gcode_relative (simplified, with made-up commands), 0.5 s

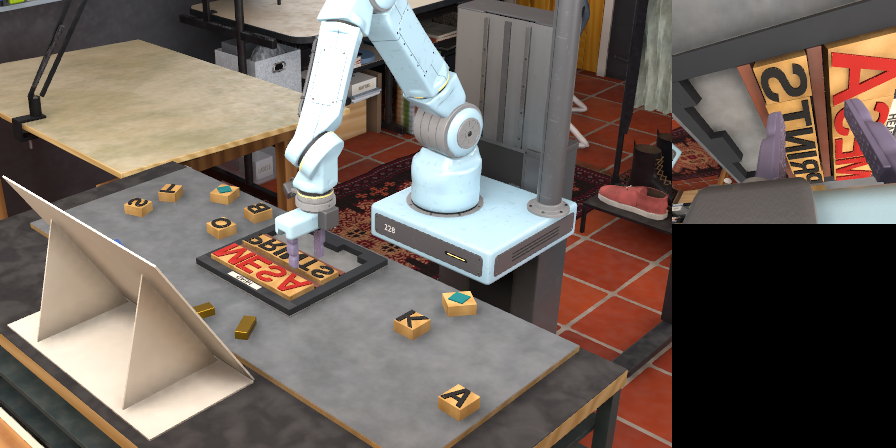R 517 76 72, 0 0 -100, 100 -3 0, 48. Base. Camera 1501 1130 855, -62 -64 -45, -71 70 -1

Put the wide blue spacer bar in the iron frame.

G91 G1 X82.4 Y-90.1 Z1.1 A0.2 B0.2 C-5.1 S32.8
